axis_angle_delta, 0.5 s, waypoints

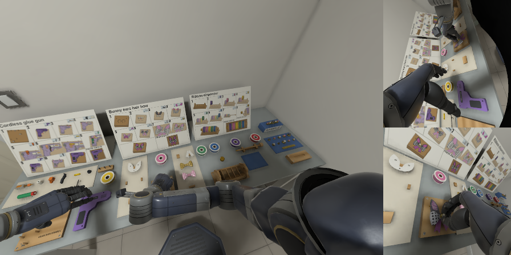R 343 59 55, 1 0 -100, 90 -44 1, 4, tips 15 37 124, 23 56 125, 6 57 125, -10 43 56, -22 41 51. L 310 354 179, 27 17 -95, -43 90 4, 96, tips 15 12 123, 21 -106 124, 4 -106 125, -13 -107 122, -28 -104 102. Base. Camera 110 -19 688, 66 -18 -73, -26 -96 0

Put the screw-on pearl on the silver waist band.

right position: -0.1 0.0 0.0; rotation: 0.02 0.02 -1.00 10.2; gripper: 0.0; thumb: 0.0 1.1 -0.4; index: -0.1 -0.5 -0.2; middle: 0.0 -0.6 -0.3; ring: 0.0 0.0 0.0; little: 0.1 0.0 0.2
left position: 0.0 0.0 0.0; rotation: -0.24 -0.23 0.94 0.5
base: 0.0 0.0 0.0
